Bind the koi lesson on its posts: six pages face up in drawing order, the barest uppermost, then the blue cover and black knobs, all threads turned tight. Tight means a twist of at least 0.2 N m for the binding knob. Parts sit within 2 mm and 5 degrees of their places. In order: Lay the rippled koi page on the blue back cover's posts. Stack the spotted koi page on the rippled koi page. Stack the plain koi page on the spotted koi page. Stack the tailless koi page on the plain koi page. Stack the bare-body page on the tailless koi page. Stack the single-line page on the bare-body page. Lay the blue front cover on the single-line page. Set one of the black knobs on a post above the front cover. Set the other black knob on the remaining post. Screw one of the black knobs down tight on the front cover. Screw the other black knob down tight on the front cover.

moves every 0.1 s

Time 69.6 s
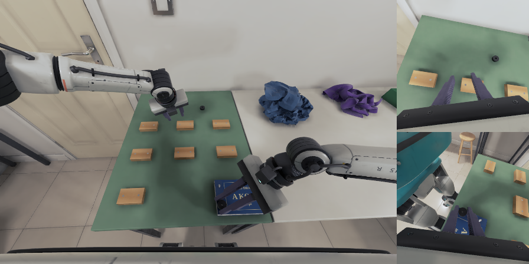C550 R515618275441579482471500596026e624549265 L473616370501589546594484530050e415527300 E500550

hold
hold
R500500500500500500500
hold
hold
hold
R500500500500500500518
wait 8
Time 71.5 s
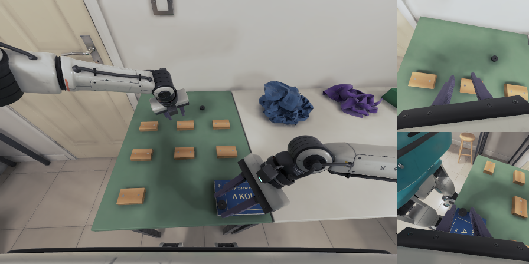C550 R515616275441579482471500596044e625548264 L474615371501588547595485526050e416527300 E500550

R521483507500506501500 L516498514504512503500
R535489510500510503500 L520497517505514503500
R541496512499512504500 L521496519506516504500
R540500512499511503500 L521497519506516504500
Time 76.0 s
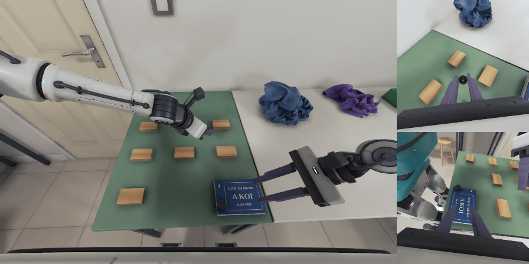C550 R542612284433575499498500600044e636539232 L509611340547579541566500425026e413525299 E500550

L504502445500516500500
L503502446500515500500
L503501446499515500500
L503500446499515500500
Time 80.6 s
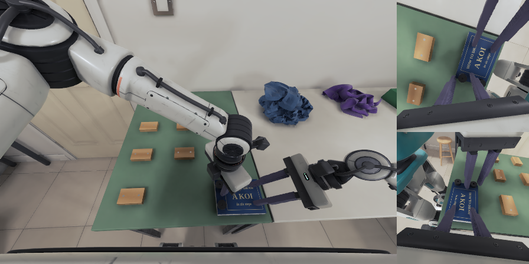C550 R542620284432573499499500600044e636542235 L516620291501600501547500412044e449518301 E500550

L500500501499466501500
L500500501500452500500e504492497
L500500500500448500500
L500501500500447500500e505490496
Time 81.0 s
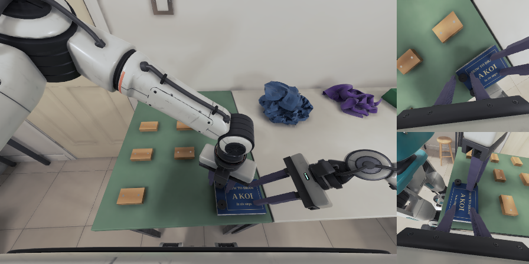C550 R542620284432573499499500600044e636541235 L516620291500600500594500465044e451515300 E500550

L500501501500447500500
L500500500500447500500e505490496
L500500500500447500500e506488495
L500500500500447500500
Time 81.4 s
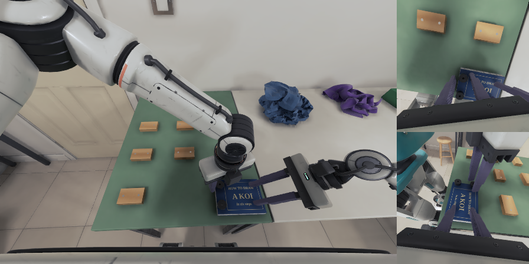C550 R542620284432573499499500600044e636541235 L516620291500600500590500544044e454511298 E500550

L500500501500447500500e507488494
L500500501500447500500
L500500500500447500500e502497498
L500501500500447499500
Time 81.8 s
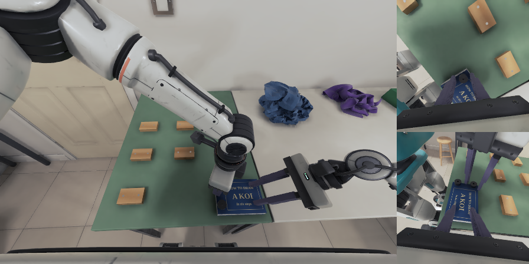C550 R542620284432573499499500600044e636541235 L516620291500600500530500595044e456507296 E500550

L500501500500447499500e500500500
L501500500500447500500
L500500500499447500500e499502501
L500500501500447500500
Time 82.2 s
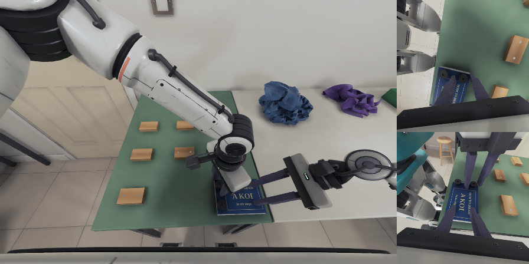C550 R542620284432573499499500600044e636541235 L516620291500600500451500587044e456507296 E500550

L500501501500447500500e498503502
L500500500500447500500
L500501500499447500500e500500500
L500500500500447500500e499500500
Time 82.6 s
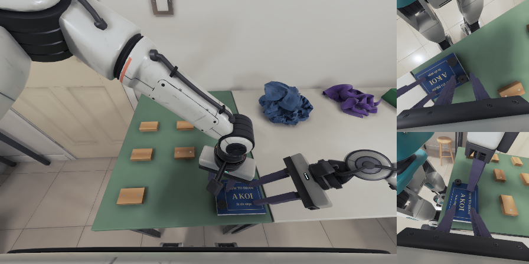C550 R542620284432573499499500600044e636541235 L516620291500600500403500524044e457507296 E500550

L500500500500447500500e499501501
L500500500500447499500e499501501
L500501501500447499500
L500501500500447500500
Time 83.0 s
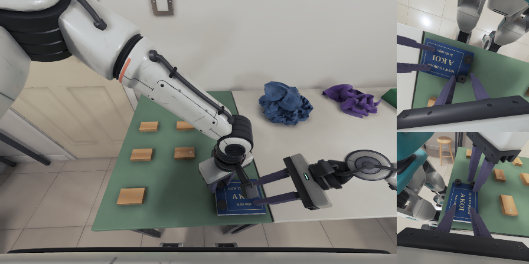C550 R542620284432574499499500600044e636542235 L516620291500600500416500446044e457507296 E500550

L501500500500447500500e511488491
L501500500500459500500
L500500501500481500500
hold
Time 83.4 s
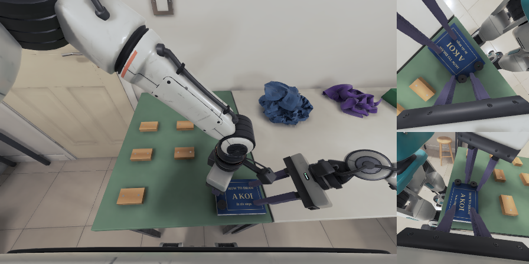C550 R542620284432573499499500600044e636541235 L516620291500600501450500414044e460503293 E500550

hold
hold
L501500500500492500500
L501500500500486500470
L501500500500490500500
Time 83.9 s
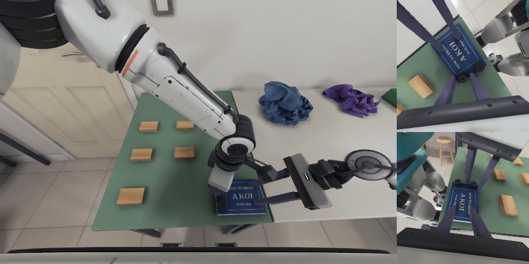C550 R542620284432573499499500600044e636542235 L516620291500600501459500409044e461502292 E500550

hold
hold
hold
hold
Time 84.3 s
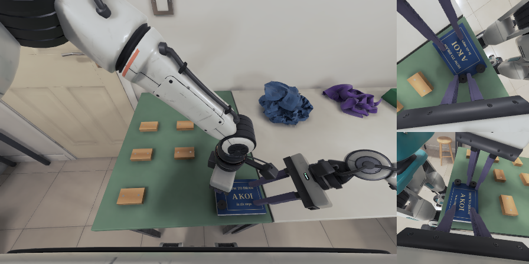C550 R542620284432573499499500600044e636542235 L516620291500600501462500408026e461502292 E500550

L500500500500504500500
L500500500500523500500e495505504
L500500500500544500500
L500500500499553500500e490513509
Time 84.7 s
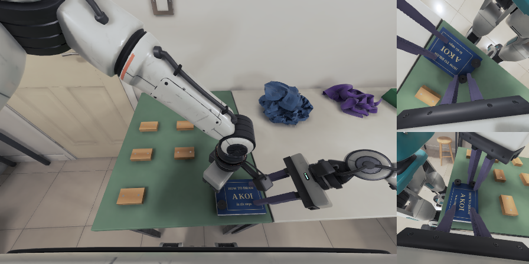C550 R542620284432573499499500600044e636541235 L516620291500600501425500434026e459505294 E500550

L500500500499554500500
L500500500500555500500
L500500501500555500500e492511506
L501500501500554500500
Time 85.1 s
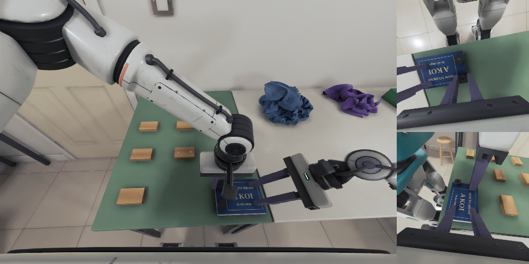C550 R542620284432573499499500600044e636541234 L516620291500600500401500511026e454510298 E500550

L501500501500554500500
L501500501500555500500e494511505
L501500500500555500500
L501500500500555500500e497508503
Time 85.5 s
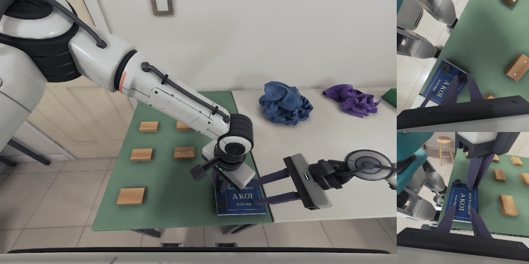C550 R542620284432574499499500600044e636541235 L516620291500600500441500581026e452515300 E500550

L501500500500555500500
L501500500500554500500
L501500500500554500500e498507502
L501500500500555500500
